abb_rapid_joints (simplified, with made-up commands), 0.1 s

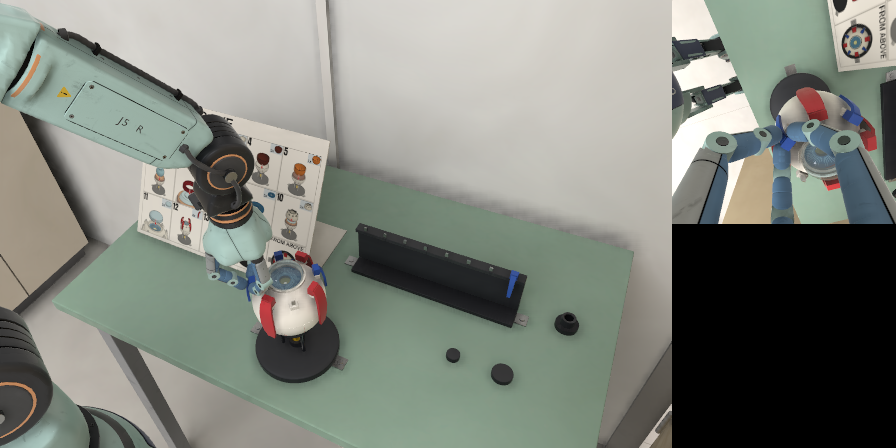R joints 25 -1 134 10 39 15, 289 -121 1001, 5 4 -100, 67 -74 1, 9, tips 0 -11 144, 13 5 145, -12 4 145. Torso joints 276. Base. Camera -121 -520 1646, 62 36 -70, 45 -89 -6
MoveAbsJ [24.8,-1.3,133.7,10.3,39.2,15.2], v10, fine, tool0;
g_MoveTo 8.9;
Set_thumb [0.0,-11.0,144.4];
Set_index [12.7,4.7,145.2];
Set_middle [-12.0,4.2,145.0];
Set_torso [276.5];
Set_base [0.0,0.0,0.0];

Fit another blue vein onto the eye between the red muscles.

MoveAbsJ [24.9,-0.5,133.4,10.4,39.6,15.1], v40, fine, tool0;
g_MoveTo 0.0;
Set_thumb [0.0,-10.6,144.5];
Set_index [4.7,4.7,142.2];
Set_middle [-4.3,3.2,141.4];
